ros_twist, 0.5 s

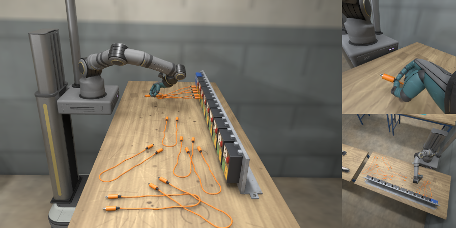R 383 -50 916, -53 -26 -81, -37 93 -6, 0, tips 14 28 90, 16 43 91, 5 37 55. Base. Camera 447 -1447 1422, 3 92 -40, 100 -2 3

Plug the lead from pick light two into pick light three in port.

twist: {linear: {x: 0.069, y: -0.009, z: 0.001}, angular: {x: -0.08, y: 0.02, z: -1.36}}
gripper: {position: 0.000}
thumb: {thumb_x: 0.000, thumb_y: 0.000, thumb_z: 0.000}
index: {index_x: 0.000, index_y: 0.000, index_z: 0.000}
middle: {middle_x: 0.000, middle_y: 0.000, middle_z: 0.000}
cmd_vel: {linear: {x: 0.000, y: 0.000}, angular: {z: 0.000}}
